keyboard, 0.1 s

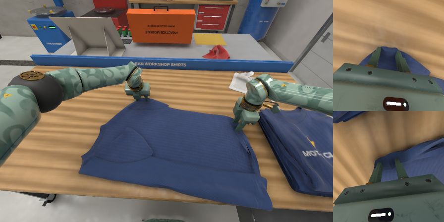R 321 494 350, 0 100 -3, -10 -2 -100, 35. L -133 494 522, 2 95 32, 100 -1 -5, 41. Base. Head 3 49. Camera 1332, 0 75 66, 100 0 0

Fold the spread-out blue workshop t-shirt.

R> f1
